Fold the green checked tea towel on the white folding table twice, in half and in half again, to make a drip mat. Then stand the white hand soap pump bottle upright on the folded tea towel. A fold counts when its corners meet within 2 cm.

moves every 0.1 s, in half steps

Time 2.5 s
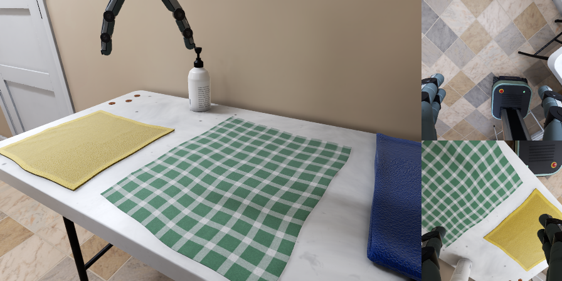C528 R467515377500600500403500474126t500425646i512574647m488574647e506402333 L289531382500600500597500526126t500575645i512426647m488426647e309479305

R500496496 L500498498
R502498496
R508500499500504500500
R520504500498508498500 L498498496
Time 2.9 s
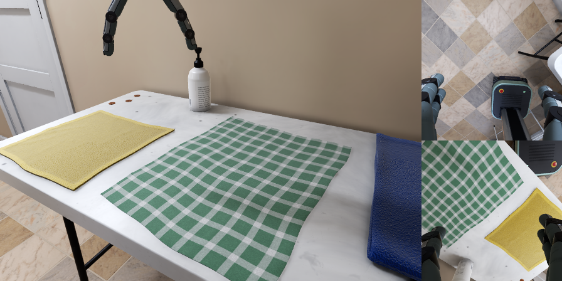C528 R468515377500600499403500476126t500425646i512574647m488574647e506403332 L289531382500600500597500526126t500575645i512426647m488426647e309479305

R536510500496512498500
R551516503496516498500
R564520501494522499500
R576522498492526499500
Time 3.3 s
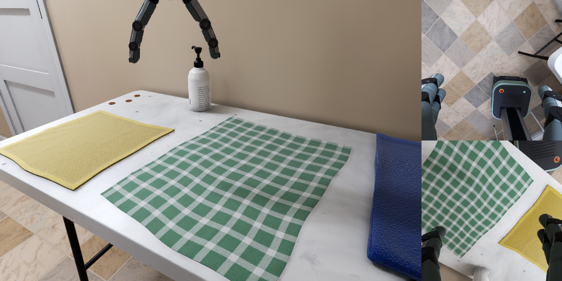C528 R480520378500600495401500490126t500425646i512574647m488574647e507405330 L289531382500600500597500526126t500575645i512426647m488426647e309479305

R586524493492528499500
R593526486492530499500
R600526479492534501500
R604524473492534501500e509526475
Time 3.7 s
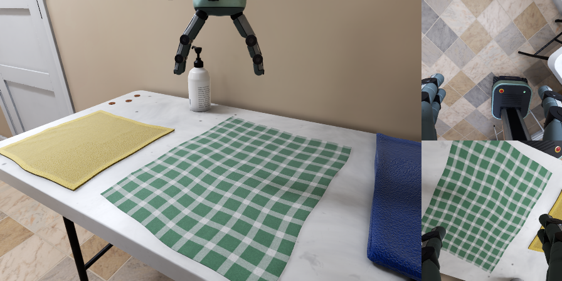C528 R501526375497599489401499514126t500425646i512574647m488574647e509411325 L289531382500600500597500526126t500575645i512426647m488426647e309479305

R603522465494536501500e508524477
R600520459496534500500e505522475
R594518454496532500500e505524473
R587514450498532500500e505524475
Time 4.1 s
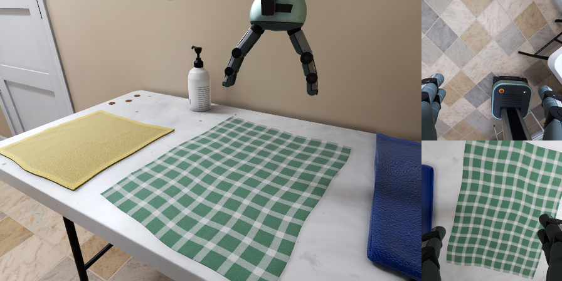C528 R523531366493599486408499539126t500425646i512574647m488574647e511417320 L289531382500600500597500526126t500575645i512426647m488426647e309479305

R581510451500530500500e503520475
R573506450500526500500
R559504455500520500500
R548502463500516498500
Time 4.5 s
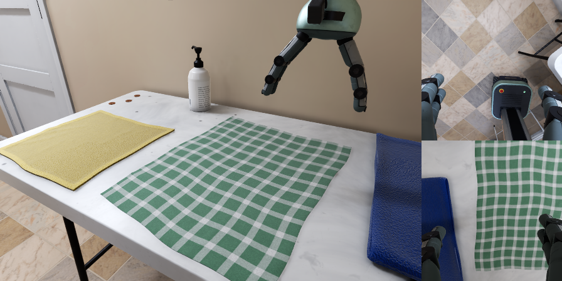C528 R538533357490599488417498555126t500425646i512574647m488574647e511421315 L289531382500600500597500526126t500575645i512426647m488426647e309479305

R535500470502514498500
R522498479502510500500
R509496487
hold
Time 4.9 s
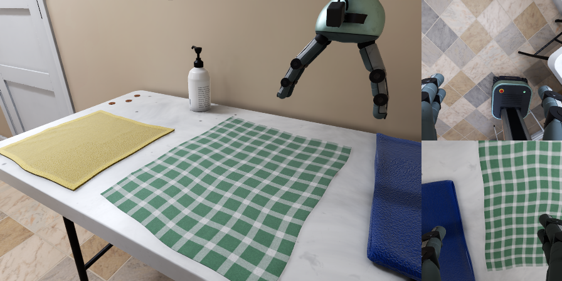C528 R542534353489599489420498560126t500425646i512574647m488574647e512422313 L289531382500600500597500526126t500575645i512426647m488426647e309478305

R498496498
hold
hold
R500502496t500508500i500492500m500492500
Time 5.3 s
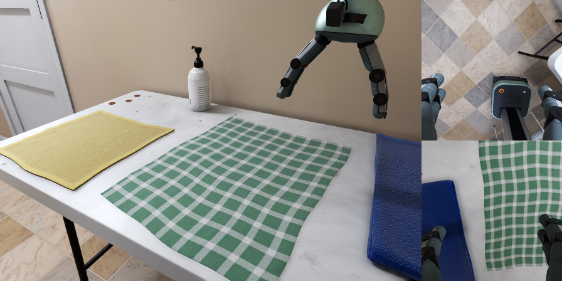C528 R542534354489599489420498560126t500425646i512573647m488573647e512423313 L289531382500600500597500526126t500575645i512426647m488426647e309478305

R498506496t500512500i500488500m500488500
R498504496t500511500i500489500m500489500
Rt500509499i500490499m500490499
R498498496t500507500i500489500m500489500
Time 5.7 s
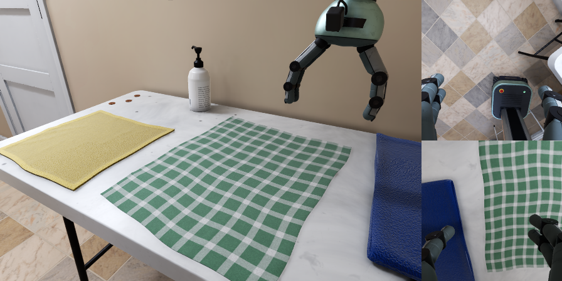C528 R542535354489599489420498560102t500439646i512558647m488558647e511426311 L289531382500600500597500526126t500575645i512426647m488426647e309478305

Rt500506500i500489500m500489500
Rt500506500i500488500m500488500
Rt500507500i500489500m500489500
Rt500507500i500489500m500489500 L500500498
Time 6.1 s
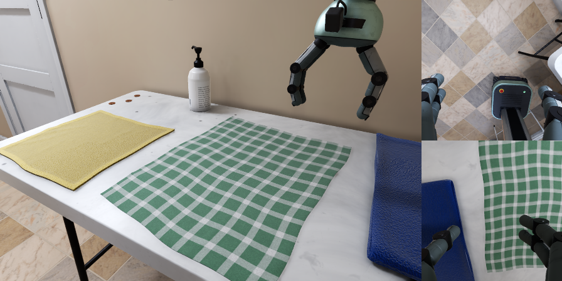C528 R542535353489599489420498560081t500447646i512545647m488545647e511426311 L289531382500600500597500526126t500575645i512426647m488426647e309478305

R498502498t500508500i500495500m500495500e500508500 L500506498e500506502
R498514498t500508500i500495500m500495500e500520500 L498516498e500518502
R498530498t500509500i500496500m500496500e500534500 L498530498e500532502
R500540498t500509500e498548498 L498542498e500540500
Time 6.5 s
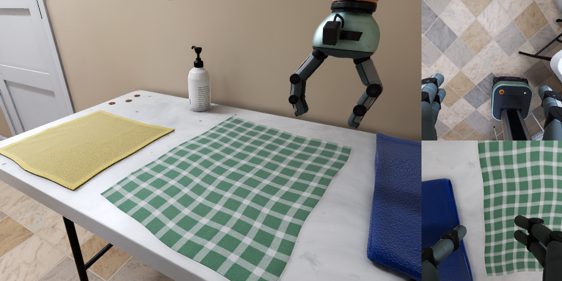C528 R542540353489599489420498560065t500457646i512539647m488539647e511430311 L289536382500600500597500526126t500575645i512426647m488426647e309482305

R500550498t500505499i500493499m500493499e495564492 L500550498e500544500
R498550496t500501500i500499500m500499500e495566492 L500552496e500544500
R498544496t500506499i500496499m500496499e498552496 L500546496e500542500
R500536498t500502500i500502500m500502500e500542500 L498540498e500540502
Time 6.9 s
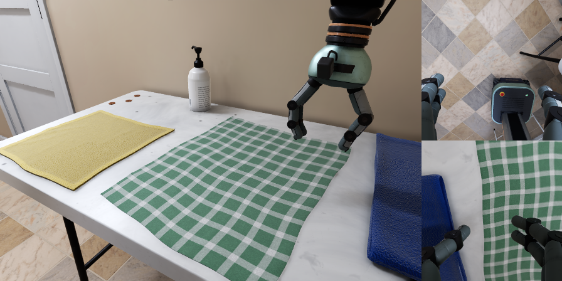C528 R542552353489599489420498560055t500462645i512535646m488535646e511443310 L289548382500600500597500526126t500575645i512426647m488426647e309492305

R500536498t500501500e500540502 L498538498e500540502
R498538498e500544500 L498540498e500540502
R498538498e500542500 L500538498e500540500
R498536496e500540500 L500538498e500542500
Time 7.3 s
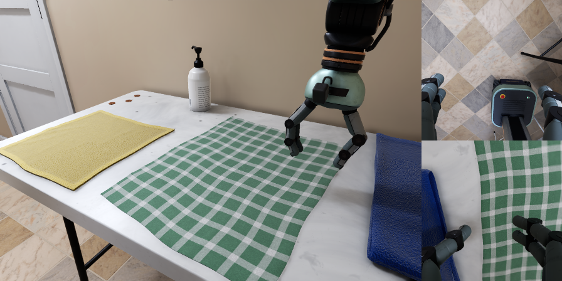C528 R542560354489599489420498560057t500462645i512537646m488537646e511452310 L289556382500600500597500526126t500575645i512426647m488426647e309501305

R500536496e500540500 L500538498e500540500
R498536498e500540500 L500538498e500540500
R498532498e502532504 L500532498e500540502
R498522498e505514510 L498524498e500538502
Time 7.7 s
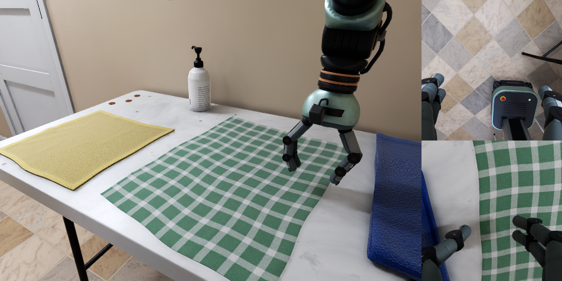C528 R542569353489599489420498560058t500462645i512537646m488537646e511460310 L289564382500600500597500526126t500575645i512426647m488426647e309510305

hold
hold
hold
hold
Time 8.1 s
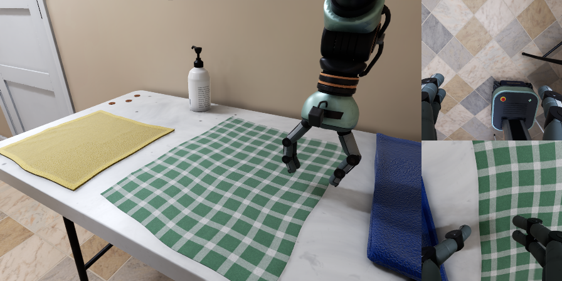C528 R542569354489599489420498560058t500462645i512537646m488537646e511460311 L289565382500600500597500526126t500575645i512426647m488426647e309512305

R500498496
R500500496500500498500
R495516494505500493500 L500500498
R493534495509500489500
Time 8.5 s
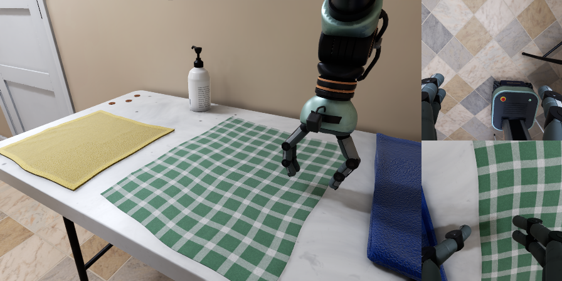C528 R542572353492599491420499560058t500462645i512537646m488537646e511460311 L289565382500600500597500526126t500575645i512426647m488426647e309512305

R493536493511500489500
R496532496511500491500
R497528494509500491500
R498522498509500493500
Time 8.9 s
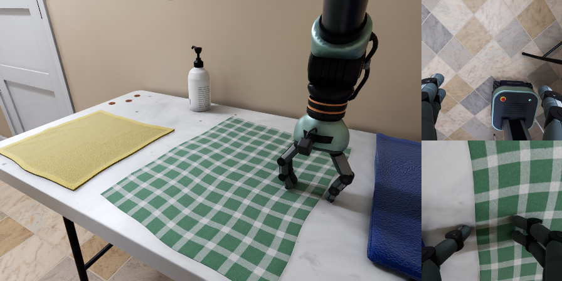C528 R541578353499600499420500560057t500462645i512536646m488536645e511464307 L289565382500600500597500526126t500575645i512426647m488426647e309512305

R499518494
Ri500501501
Rm500502502
Ri500502502
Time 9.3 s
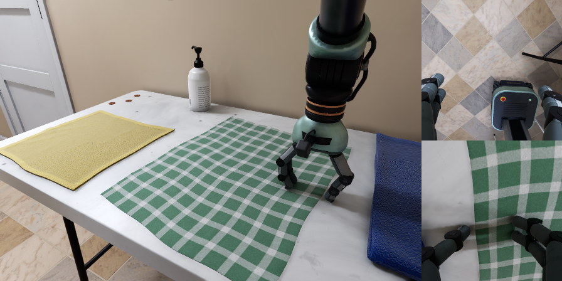C528 R541578353500600501420500560057t500461645i512536645m488535645e511464306 L289565382500600500597500526126t500575645i512426647m488426647e309512305

Rt500503501i500500502m500500502
R500514496t500503500i500498501m500499501
R498512496t500508499i500495500m500495500
R498512498t500512498i500492499m500492499
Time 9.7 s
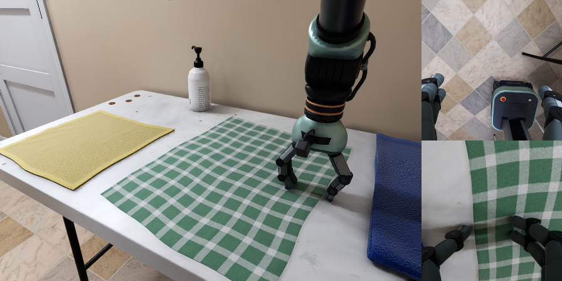C528 R541578354500600501420500559052t500463645i512533645m488533645e511463307 L289565382500600500597500526126t500575645i512426647m488426647e309512305

R498512498500500502500t500510499i500494500m500494500
R498512496t500510499i500493500m500493500
R496510496t500510499i500493500m500493500
R494510497t500510499
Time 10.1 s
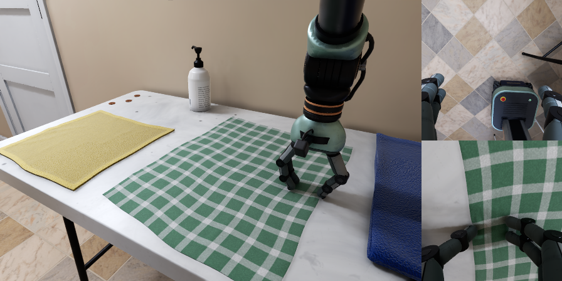C528 R540578354500600501420499559036t500473644i512526645m488526645e511463307 L289565382500600500597500526126t500575645i512426647m488426647e309512305

R494510497t500508499i500494500m500494500
R496510496t500507499i500494500m500494500
R496510496500500502500i500495500m500495500
R496510496t500506499i500495500m500495500
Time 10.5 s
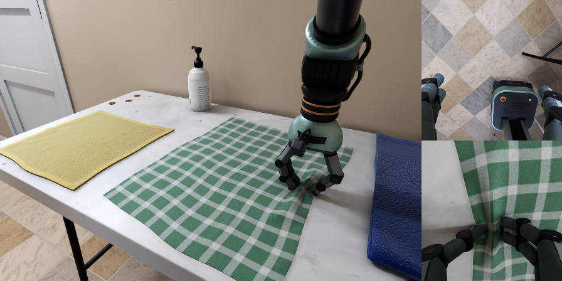C528 R539578355499600502420498559023t500480642i512520644m488520644e511464307 L289565382500600500597500526126t500575645i512426647m488426647e309512305

R496508496500502502500m500496500
R496508496t500504500i500496500m500496500
R496508496t500503500m500497500
R496508496500500502500t500503501i500497501m500497501
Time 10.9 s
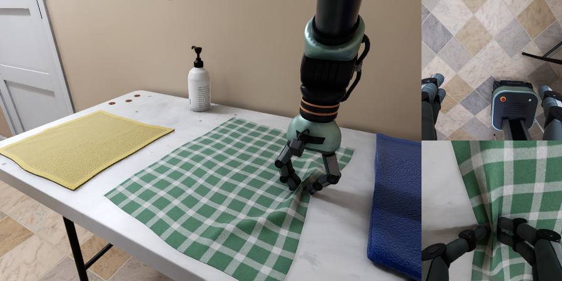C528 R539579355499600502420498560014t500484642i512516643m488515644e511464307 L289565382500600500597500526126t500575645i512426647m488426647e309512305

R494508497t500503501m500497501
R494508497i500498501
R494508499t500504500i500497500m500497500
R492508499m500497500
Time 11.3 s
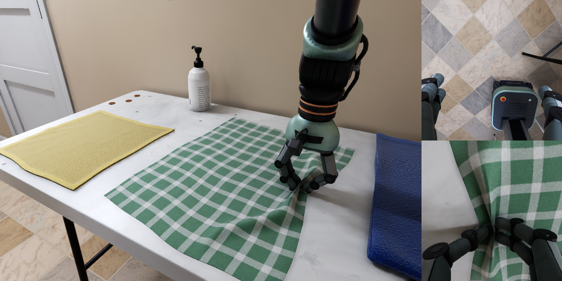C528 R538579356498600502420498560007t500487642i512512643m488512644e511464307 L289565382500600500597500526126t500575645i512426647m488426647e309512305

R492508499500500504500t500504500i500498500
Ri500498501m500498501
R494506497t500502500
R492506499t500502501i500498501m500498501
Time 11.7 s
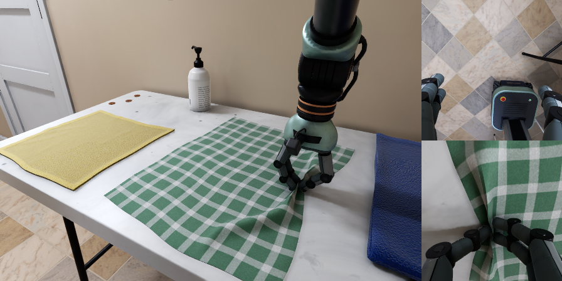C528 R537579357497600502420496560001t500490641i512508643m488508643e511464307 L289565382500600500597500526126t500575645i512426647m488426647e309512305

R494506499500500502500t500502500
R494506499t500503500i500499501m500499501
R492508499i500498500
R492508499m500499500
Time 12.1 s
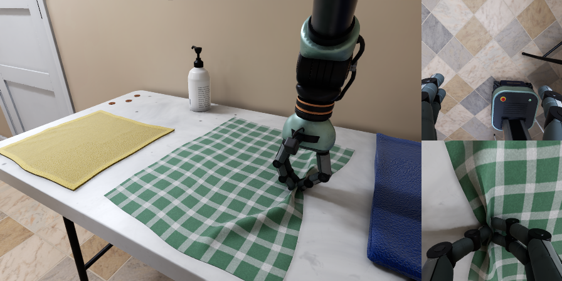C528 R537579357497600502420496560000t500491642i512507643m488506643e511464307 L289565382500600500597500526126t500575645i512426647m488426647e309512305

R492508499502500504500t500504500
hold
hold
Ri500498500m500498500
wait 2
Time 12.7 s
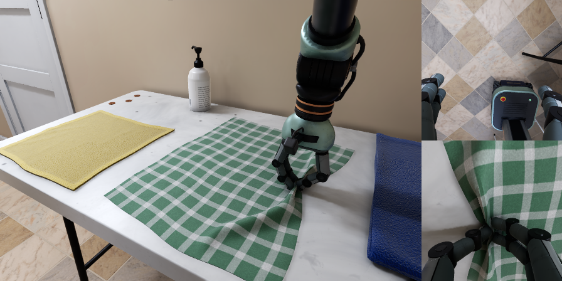C528 R536578357496600503420495559000t500491642i512507644m488507644e511464307 L289565382500600500597500526126t500575645i512426647m488426647e309512305

R490492501492500503500t500504499
R485474506485500506500
R480458516483500506500t500504499i500497499m500497499
R468448524483500506500
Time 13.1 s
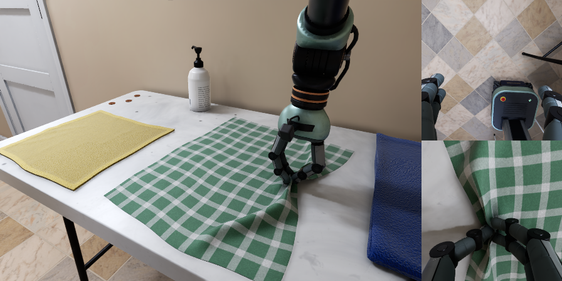C528 R534574359493600494420498560000t500493642i512507644m488506644e511461310 L289565382500600500597500526126t500575645i512426647m488426647e309512305

R459442527483500508500t500504499
R455438529483500508500i500497499m500496499
R453440531483498506500
R455442531484498504500t500504498i500496499
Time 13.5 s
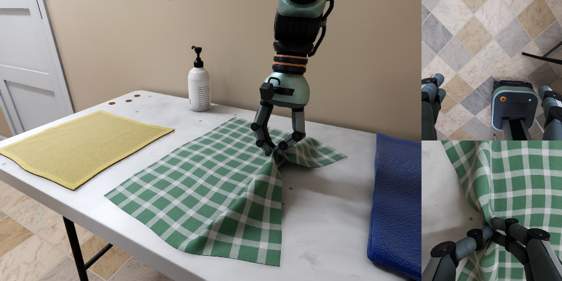C528 R524562366489598481420502559000t500493643i512507644m488506645e511457316 L289565382500600500597500526126t500575645i512426647m488426647e309512305

R453442531488500499500t500505498
R451442532490500497500m500495499
R445460534498498496500i500496499
R442486537508496495500
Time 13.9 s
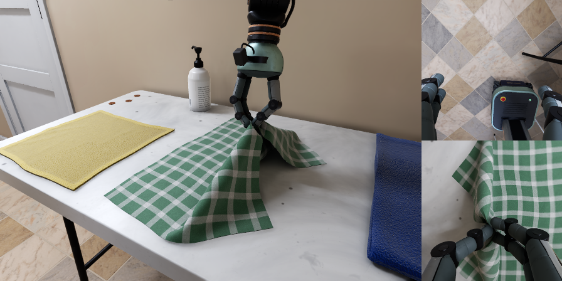C528 R514551374490596475419507558000t500493643i512506645m488506645e510458319 L289565382500600500597500526126t500575645i512426647m488426647e309512305

R447518532518498496500t500506498i500495499m500495498
R449542530524502497500
R451552528524502497500
R453554529524502499500t500507497i500495498m500494498
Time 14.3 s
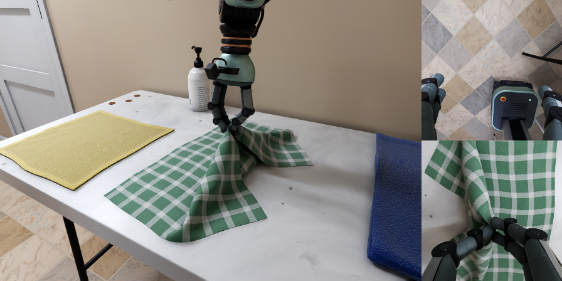C528 R503559382493599489419501559000t500493644i512506645m488506645e508468315 L289565382500600500597500526126t500575645i512426647m488426647e309513305

R453554529524502501500
R455550527520502502500
R460544524516502500500
R470536519512502499500
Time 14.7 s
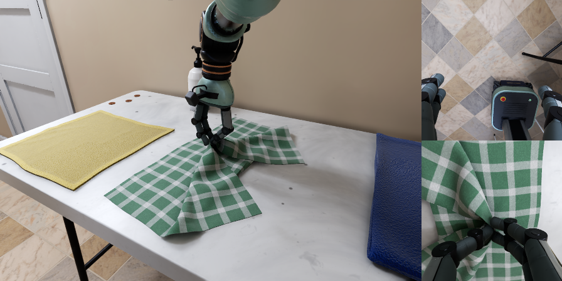C528 R493571389492600504420492560000t500493644i512506645m488506646e502483312 L289565382500600500597500526126t500575645i512426647m488426647e309513305

R475528515510500497500
R479522510508500497500
R487512505
hold
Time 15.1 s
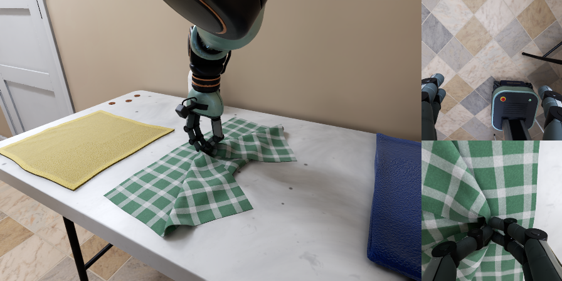C528 R489576392494599509420490559000t500493644i512506645m488506646e497490312 L289565382500600500597500526126t500575645i512426647m488426647e309512305

hold
hold
hold
hold
R500496496
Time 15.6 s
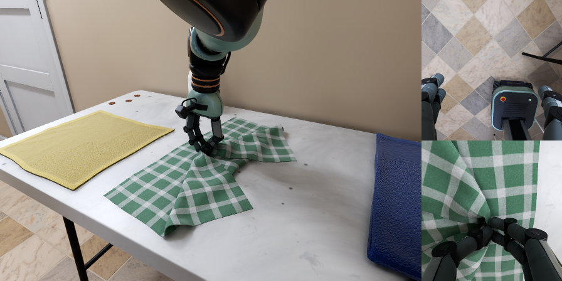C528 R489576392494599509420490559000t500493644i512506645m488506646e497490312 L289565382500600500597500526126t500575645i512426647m488426647e309512305

R499494494
hold
hold
hold
R496498500502502500500t500506497
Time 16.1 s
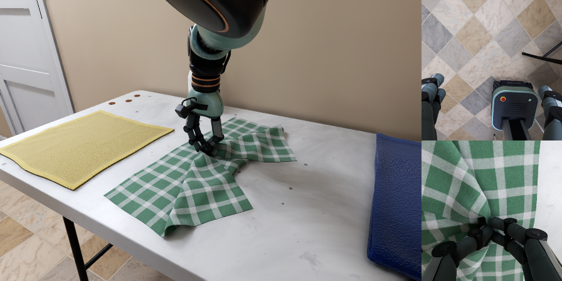C528 R489575391494599509420490559000t500493644i512506645m488506646e498490311 L289565382500600500597500526126t500575645i512426647m488426647e309512305

R494498501502502502500t500501499i500500499m500500499
R494496501502502502500t500495501i500506501m500506500
R496496500502502502500t500493502i500508501m500507501
R496496500t500490502i500510501m500510501
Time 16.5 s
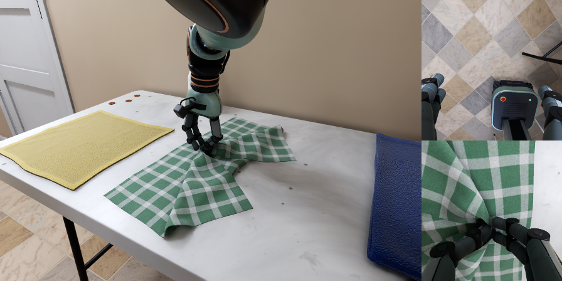C528 R488575392493599511421488560003t500489644i512510646m488510646e498490311 L289565382500600500597500526126t500575645i512426647m488426647e309512305

R494492501502500502500t500494501i500506501m500506501
R494480503t500495500i500505500m500506500
R494466501498498500500t500496500i500504500m500504500
R496456498496494498500t500495500i500505500m500505500
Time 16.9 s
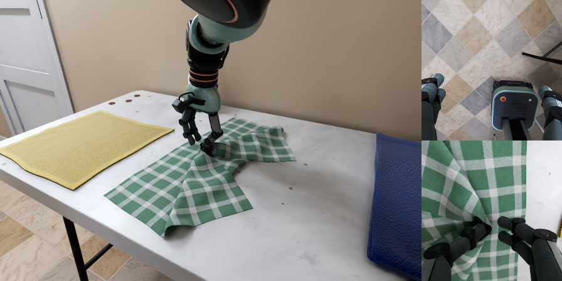C528 R487572393492599511421487560018t500482645i512517646m488517646e499487312 L289565382500600500597500526126t500575645i512426647m488426647e309512305

R497454494496490498500m500504500
R508462477493484495500t500496500i500504500m500504500
R516474460489476493500t500496500i500504500m500504500
R522486443487464491500t500496500i500504500m500504500
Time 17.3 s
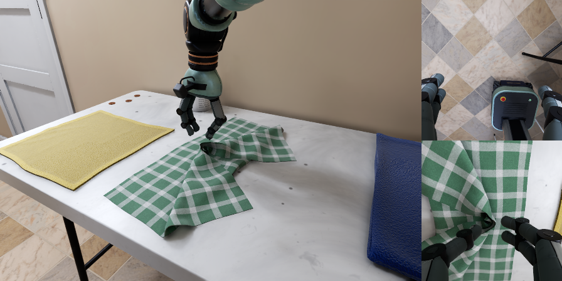C528 R489564389495600505414493551028t500477645i512522646m488522646e505477312 L289565382500600500597500526126t500575645i512426647m488426647e309512305

R529494430485452490500t500496500i500504500m500504500
R532498426481448492500t500497500i500504500m500504500
R532500424477448494500t500496500i500504500m500504500
R530502426475450497500i500504500m500504500
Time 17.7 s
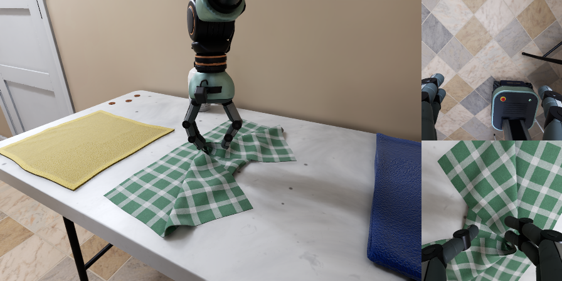C528 R496564373502600490401503516037t500472646i512526647m488526647e510463313 L289565382500600500597500526126t500575645i512426647m488426647e309512305

R532504424472450499500t500496500i500504500m500504500
R532506426472452503500
R531508430474456505500t500497500i500503500m500503500
R522504443481466506500
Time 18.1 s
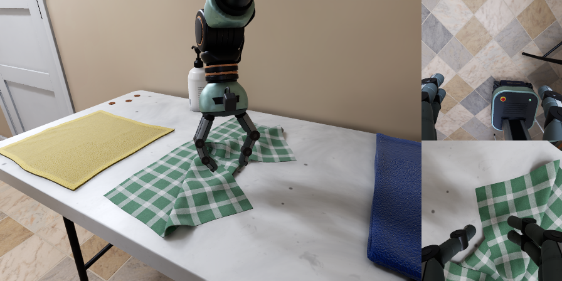C528 R503566357507596472402501479044t500469646i512530647m488530647e511459314 L289565382500600500597500526126t500575645i512426647m488426647e309512305

R516502458487476505500
R510498477492488503500
R503496492498496500500
R500496498
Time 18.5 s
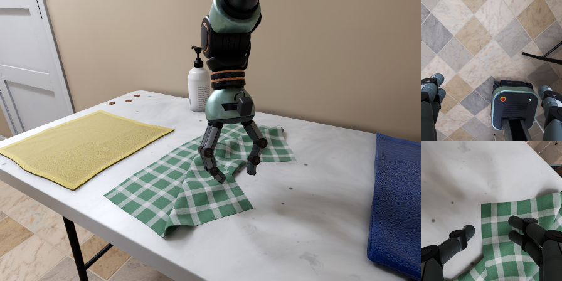C528 R505567352508594467405497468046t500468646i512531647m488531647e511456315 L289565382500600500597500526126t500575645i512426647m488426647e309512305

hold
hold
R500512496508502501500
R499526494516502502500
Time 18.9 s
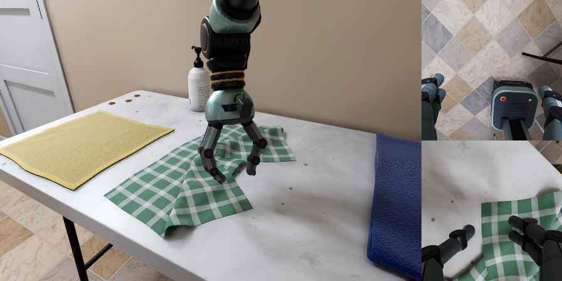C528 R505568352507595469405497469047t500468646i512531647m488531647e511456315 L289565382500600500597500526126t500575645i512426647m488426647e309512305

R499532494521502504500
R500532496521502504500
R500528496517502504500
R500520496515502504500
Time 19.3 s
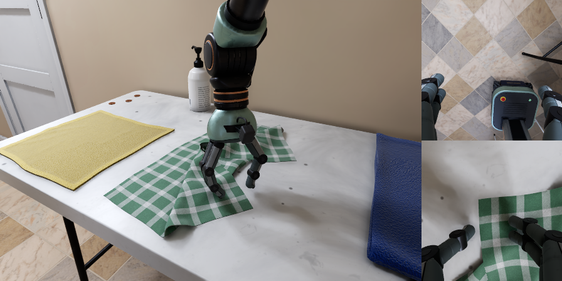C528 R505576352504598482405499470047t500468646i512531647m488531647e512455314 L289565382500600500597500526126t500575645i512426647m488426647e309512305

R500518496515502504500
R500516496514500502500
R500510498510500503500t500504500i500497500m500498501
R498510498506500503500t500509499i500494499m500495501
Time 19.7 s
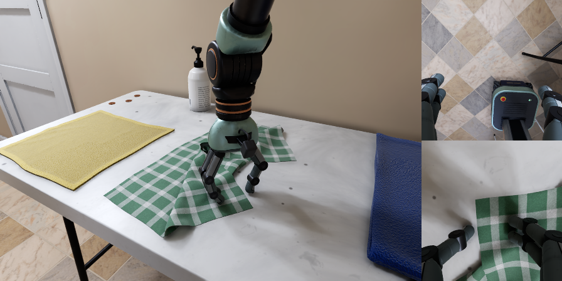C528 R505578352502600492405500470046t500467645i512531647m488530645e512453315 L289565381500600500597500526126t500575645i512426647m488426647e309512305

R498510498t500513498i500491499m500493500
R498508496i500493499
R497508492t500511498i500494499m500494500
R497506490498500504500t500509498i500495499m500495500
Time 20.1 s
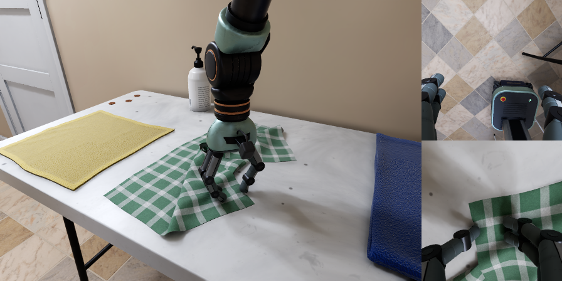C528 R504578352502600494405500470030t500476643i512522645m488523644e511451317 L289565382500600500597500526126t500575645i512426647m488426647e309512305

R497506488t500507499m500496501
Rt500506500i500497500m500496501
R497504490496500502500i500497500
R497504490t500504500m500497501
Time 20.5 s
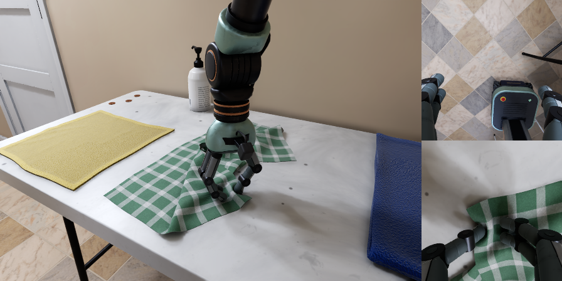C528 R503578352500600493405498470018t500483642i512518644m488518643e512452317 L289565382500600500597500526126t500575645i512426647m488426647e309512305

R497504488t500504500i500497500m500498501
R497504488498500502500m500498501
R497504488t500503500i500498500
R497504490498500502500i500498501m500499502
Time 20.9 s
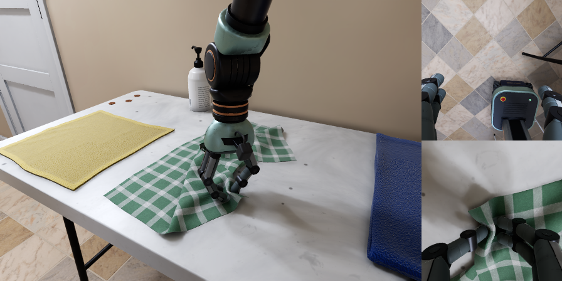C528 R502579352499600493405497470011t500486641i512515644m488514643e512452317 L289565382500600500597500526126t500575645i512426647m488426647e309512305

R497502488t500502501
R497502488498500502500t500502501i500499501m500500502
R497502490t500503501i500499501m500500502
R495502490496502502500m500500502
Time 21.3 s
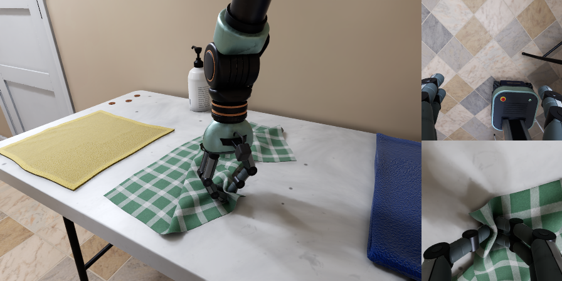C528 R501579351498600493405496470005t500489641i512511644m488511643e511451317 L289565382500600500597500526126t500575645i512426647m488426647e309512305

R495502490t500502500i500499500m500500501
R495502490498500502500t500502500i500498500m500500501
R495502490t500502501
R495502490498500502500m500501502
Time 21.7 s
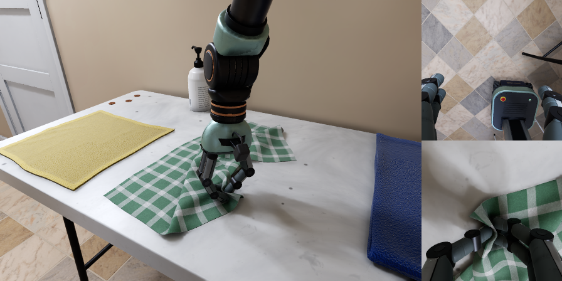C528 R501579351497600492405495470000t500492641i512509643m488507642e512453316 L289565382500600500597500526126t500575645i512426647m488426647e309512305

R495502489m500501502
R495502489498500502500t500501501i500499501
R495502490i500499500
R497502490498500502500t500502500i500498500m500501501
